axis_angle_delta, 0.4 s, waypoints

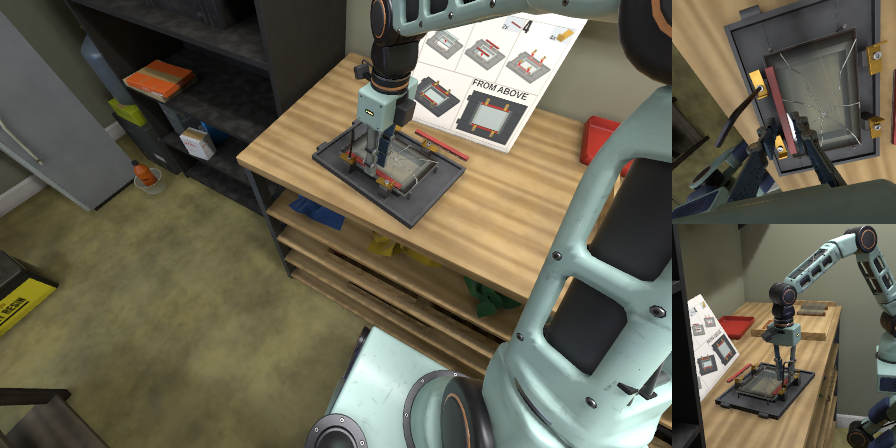R 407 315 945, 0 -1 -100, 97 -23 0, 27. Base. Head 30 58. Camera -20 170 1392, 46 27 -85, 51 -86 0

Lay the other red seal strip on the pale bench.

position: 0.0 0.0 -1.2; rotation: 0.70 -0.57 0.43 0.1
base: 0.0 0.0 0.0
